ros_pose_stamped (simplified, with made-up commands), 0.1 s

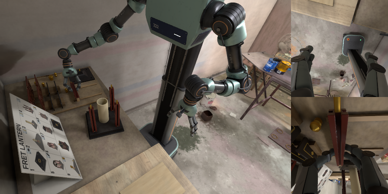R 474 -423 910, 14 47 -87, -97 24 -3, 18, tips 0 -18 144, 12 16 146, -12 17 146. L 270 286 1055, 0 0 -100, 0 -100 0, 126, tips 0 75 145, 12 -74 147, -12 -74 147. Base. Camera 804 472 1669, -58 -47 -67, -70 71 11
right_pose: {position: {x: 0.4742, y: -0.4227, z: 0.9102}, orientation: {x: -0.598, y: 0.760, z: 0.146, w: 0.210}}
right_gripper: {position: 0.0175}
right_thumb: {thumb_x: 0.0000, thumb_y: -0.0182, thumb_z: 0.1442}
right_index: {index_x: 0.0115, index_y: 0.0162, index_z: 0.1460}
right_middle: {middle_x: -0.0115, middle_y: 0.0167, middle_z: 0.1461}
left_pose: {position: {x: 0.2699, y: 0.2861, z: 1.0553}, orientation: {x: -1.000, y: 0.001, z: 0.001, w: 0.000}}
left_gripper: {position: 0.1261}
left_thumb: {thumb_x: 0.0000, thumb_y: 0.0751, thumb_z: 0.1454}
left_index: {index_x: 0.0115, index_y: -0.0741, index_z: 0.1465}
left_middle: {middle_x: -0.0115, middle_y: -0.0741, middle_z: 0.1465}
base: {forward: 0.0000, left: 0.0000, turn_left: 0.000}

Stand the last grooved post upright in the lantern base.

right_pose: {position: {x: 0.4736, y: -0.4115, z: 0.9329}, orientation: {x: -0.650, y: 0.715, z: 0.114, w: 0.229}}
right_gripper: {position: 0.0031}
right_thumb: {thumb_x: 0.0000, thumb_y: 0.0053, thumb_z: 0.1333}
right_index: {index_x: 0.0115, index_y: -0.0027, index_z: 0.1386}
right_middle: {middle_x: -0.0115, middle_y: -0.0019, middle_z: 0.1385}
left_pose: {position: {x: 0.2693, y: 0.2861, z: 1.0555}, orientation: {x: -1.000, y: 0.001, z: 0.002, w: 0.001}}
base: {forward: -0.0002, left: 0.0002, turn_left: 0.000}
